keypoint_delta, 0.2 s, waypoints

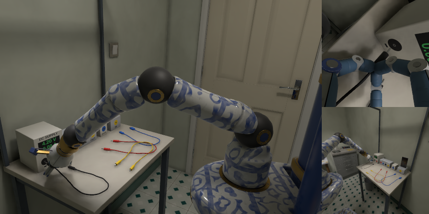R -392 522 752, -55 74 39, 22 -32 92, 1, tips 0 -9 133, 5 3 130, -8 6 134. Base. Camera 564, 2 33 94, 100 -5 0

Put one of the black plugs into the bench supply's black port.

R492497508506503500504507492t500506495i496497497m508493493 B500500500
